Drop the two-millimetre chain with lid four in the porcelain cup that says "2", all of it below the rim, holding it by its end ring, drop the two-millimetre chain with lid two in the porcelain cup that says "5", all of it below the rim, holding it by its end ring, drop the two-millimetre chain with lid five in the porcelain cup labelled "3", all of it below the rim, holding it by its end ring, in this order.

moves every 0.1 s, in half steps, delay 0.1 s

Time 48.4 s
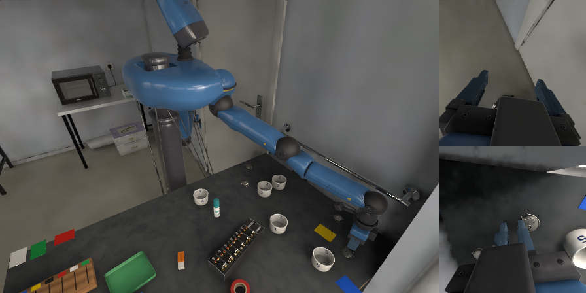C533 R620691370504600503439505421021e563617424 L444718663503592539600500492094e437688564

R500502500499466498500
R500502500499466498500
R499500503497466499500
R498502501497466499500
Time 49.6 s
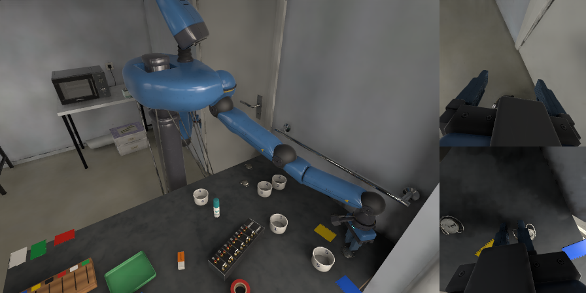C533 R619693371504600504515503401021e561627425 L444718663503592539600500492094e437689564

R499502503497464499500
R497504503499466498500
R496504502499466498500
R496506502499466498500
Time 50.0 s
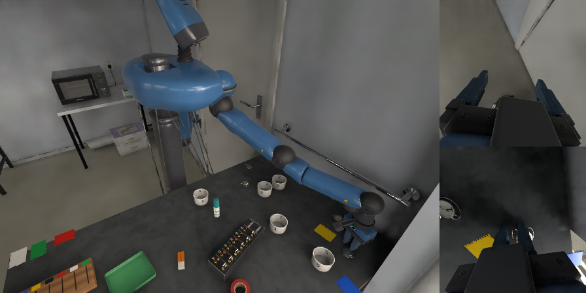C533 R619693371504600504541502409021e560629426 L444718663503592539600500492094e437689564

R497506503499470498500
R497508503500474500500
R498502501498482501500
R498502501499488498500
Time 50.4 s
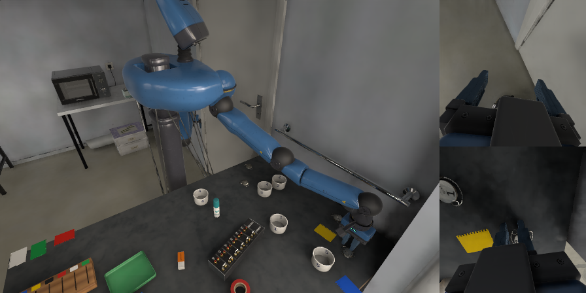C533 R618694372504600504560501420021e560631427 L444718663503592539600500492094e437689564

R500504500
R500506500500498500500
hold
hold
